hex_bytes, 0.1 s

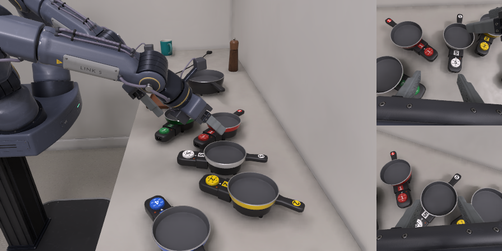R 46 353 662, 58 74 33, 52 -2 -85, 70. L -91 353 781, 61 79 -7, -14 2 -99, 70. Camera 1335, -2 47 88, 100 4 0

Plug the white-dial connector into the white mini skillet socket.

done
